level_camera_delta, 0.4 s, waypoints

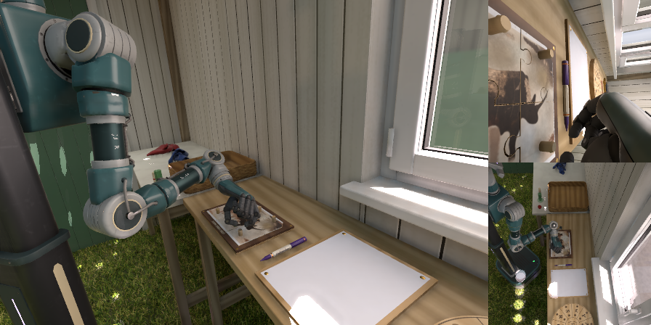R -43 377 593, -11 78 -62, 95 -9 -29, 10, tips 17 29 106, 18 63 108, 6 44 69, -10 41 60, -22 40 54. Base. Camera 422, -3 30 95, 100 9 0

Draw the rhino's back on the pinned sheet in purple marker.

R528484473519525483499t500501500i500500500m500500505r500499505l501499504 B500500500
